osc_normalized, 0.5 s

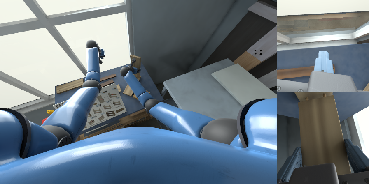R 700 1 1013, 70 -33 -63, 42 91 0, 90. L 798 308 1070, 50 7 -87, 10 -99 -2, 0. Base. Head -2 62. Camera 95 -2 1677, 47 -2 -88, -4 -100 0

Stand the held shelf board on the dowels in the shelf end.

[0.003, -0.003, -0.058, 0.000, -0.007, -0.003, -0.70, 0.000, 0.000, 0.000, 0.000, 0.000, 0.000, 1.00, 0.000, 0.000, 0.000, 0.000, 0.000]
